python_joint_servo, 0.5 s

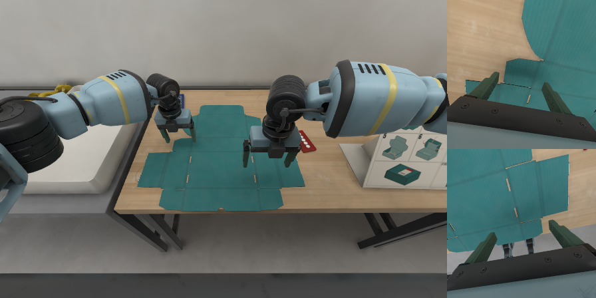R joints 122 32 -102 106 -87 80 -107, 475 -122 913, 0 0 -100, 0 -100 0, 109. L joints 111 20 -100 59 -86 76 -142, 635 160 841, 0 -5 -100, 0 -100 5, 90. Torso joints 415. Base. Head 0 50. Camera 186 0 1317, 64 0 -77, 0 -100 0
right.servo_j([2.129, 0.554, -1.784, 1.842, -1.521, 1.400, -1.867])
right.gripper.move(0.109)
left.servo_j([1.933, 0.346, -1.743, 1.023, -1.495, 1.320, -2.472])
left.gripper.move(0.090)
torso.move(0.415)
base.move(0.000, 0.000, 0.000)
head.move(0.000, 0.873)

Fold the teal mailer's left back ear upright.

right.servo_j([1.988, 0.288, -1.799, 1.500, -1.578, 1.329, -1.925])
right.gripper.move(0.100)
